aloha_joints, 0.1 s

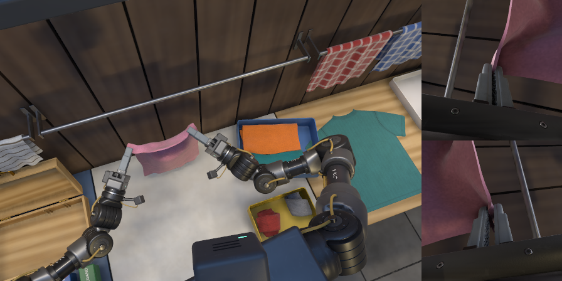R joints 44 42 -98 114 57 -8 -64, 543 -124 374, 80 55 25, -32 3 95, 9. L joints 41 39 -87 108 42 -2 -58, 561 80 373, 71 -66 26, 32 -3 -95, 3. Torso joints 884. Camera 111 13 1284, 37 -18 -91, -42 -91 0
[0.720, 0.683, -1.521, 1.889, 0.732, -0.029, -1.006, 0.03, 0.763, 0.741, -1.713, 1.998, 1.002, -0.138, -1.121, 0.08, 0.884]

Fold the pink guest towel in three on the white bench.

[0.725, 0.665, -1.516, 1.875, 0.722, -0.052, -1.001, 0.01, 0.774, 0.756, -1.709, 1.982, 0.983, -0.134, -1.081, 0.05, 0.884]
